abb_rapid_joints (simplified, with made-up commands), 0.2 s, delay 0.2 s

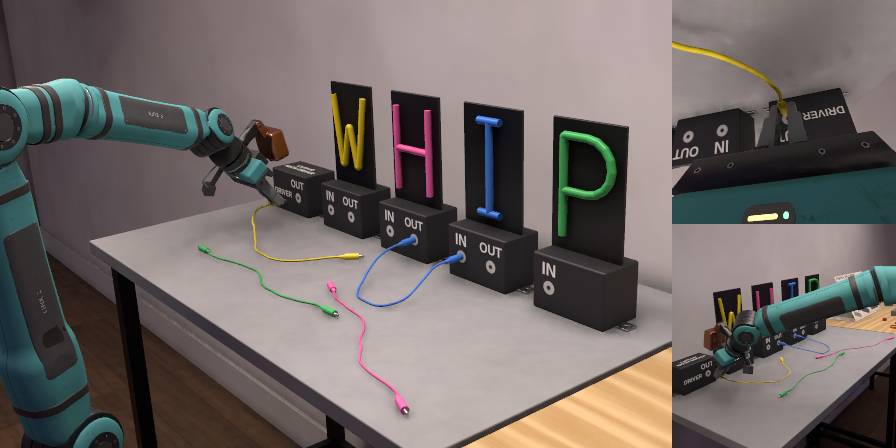R joints -41 -12 120 -25 37 38, 547 343 54, 61 19 -77, -30 95 0, 11. Camera 108 -1462 579, 29 91 -30, 94 -32 -6
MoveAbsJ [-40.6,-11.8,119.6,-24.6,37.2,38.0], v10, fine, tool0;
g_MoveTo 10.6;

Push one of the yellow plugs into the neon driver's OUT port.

MoveAbsJ [-40.5,-11.2,119.3,-25.5,36.9,39.4], v20, fine, tool0;
g_MoveTo 0.0;
